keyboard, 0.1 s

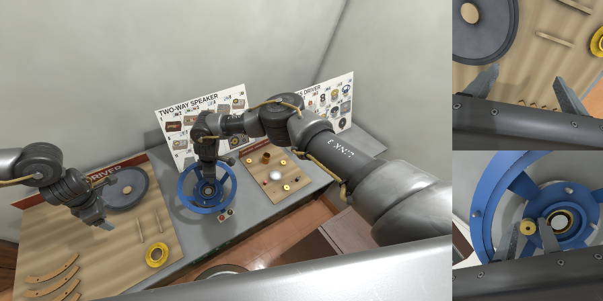R -63 692 397, 0 100 0, 6 0 -100, 34. L -402 631 216, 0 100 0, 55 0 -83, 88. Base. Camera 763, 0 79 61, 100 0 0

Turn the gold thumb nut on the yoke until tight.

R> a1 q12
